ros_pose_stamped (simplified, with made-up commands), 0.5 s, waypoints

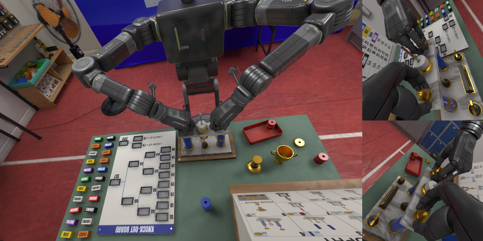R 446 -70 1065, 0 0 -100, 0 100 0, 20, tips 16 29 124, 23 64 125, 6 65 125, -10 42 57, -22 42 51. L 447 81 1065, 0 0 -100, -35 94 0, 20, tips 14 -28 124, 24 -64 125, 5 -64 125, -10 -42 57, -22 -42 51. Base. Camera 828 28 1641, -59 -15 -80, -1 98 -18
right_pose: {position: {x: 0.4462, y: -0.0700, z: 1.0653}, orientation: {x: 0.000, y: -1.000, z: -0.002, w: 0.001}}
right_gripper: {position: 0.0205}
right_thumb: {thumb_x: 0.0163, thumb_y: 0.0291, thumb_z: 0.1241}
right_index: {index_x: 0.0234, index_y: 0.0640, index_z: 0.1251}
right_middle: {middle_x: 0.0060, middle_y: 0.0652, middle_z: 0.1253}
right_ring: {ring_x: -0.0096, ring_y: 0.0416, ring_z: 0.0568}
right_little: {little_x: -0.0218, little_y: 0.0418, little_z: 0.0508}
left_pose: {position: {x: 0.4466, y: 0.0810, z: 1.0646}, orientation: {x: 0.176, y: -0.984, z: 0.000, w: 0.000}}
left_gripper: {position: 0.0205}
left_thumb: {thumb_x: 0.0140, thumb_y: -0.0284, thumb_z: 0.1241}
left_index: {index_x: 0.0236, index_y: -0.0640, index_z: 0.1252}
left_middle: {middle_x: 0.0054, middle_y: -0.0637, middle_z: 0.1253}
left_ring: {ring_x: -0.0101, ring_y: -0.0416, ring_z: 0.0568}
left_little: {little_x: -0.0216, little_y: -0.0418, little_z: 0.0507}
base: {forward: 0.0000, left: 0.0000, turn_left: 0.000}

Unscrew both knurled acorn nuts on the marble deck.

right_pose: {position: {x: 0.4478, y: -0.0695, z: 1.0662}, orientation: {x: 0.282, y: -0.959, z: -0.001, w: 0.000}}
right_gripper: {position: 0.0055}
right_thumb: {thumb_x: 0.0152, thumb_y: 0.0477, thumb_z: 0.1183}
right_index: {index_x: 0.0221, index_y: 0.0556, index_z: 0.1225}
right_middle: {middle_x: 0.0064, middle_y: 0.0571, middle_z: 0.1223}
right_ring: {ring_x: -0.0106, ring_y: 0.0425, ring_z: 0.0559}
right_little: {little_x: -0.0215, little_y: 0.0419, little_z: 0.0506}
left_pose: {position: {x: 0.4457, y: 0.0810, z: 1.0647}, orientation: {x: 0.445, y: -0.896, z: 0.001, w: 0.001}}
left_gripper: {position: 0.0059}
left_thumb: {thumb_x: 0.0177, thumb_y: -0.0463, thumb_z: 0.1185}
left_index: {index_x: 0.0220, index_y: -0.0563, index_z: 0.1228}
left_middle: {middle_x: 0.0054, middle_y: -0.0546, middle_z: 0.1219}
left_ring: {ring_x: -0.0104, ring_y: -0.0418, ring_z: 0.0567}
left_little: {little_x: -0.0213, little_y: -0.0419, little_z: 0.0504}
base: {forward: 0.0001, left: -0.0001, turn_left: 0.000}
